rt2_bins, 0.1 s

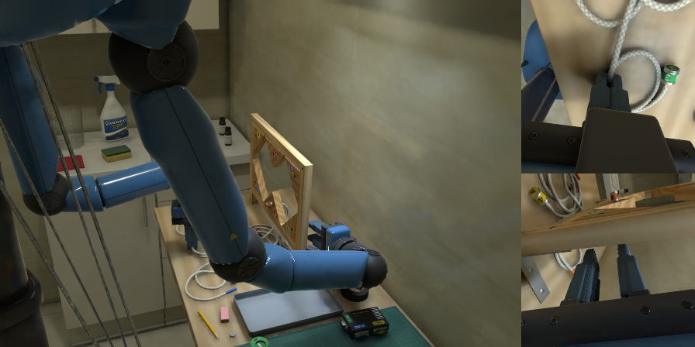R 549 -183 97, 42 89 -17, 9 14 99, 25. L 388 88 18, 0 0 -100, 72 -69 0, 5. Base. Camera -307 -720 731, 69 58 -43, 65 -76 2

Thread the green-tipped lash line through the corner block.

0 128 128 128 128 128 128 188 127 126 128 128 128 128 255 128 128 128
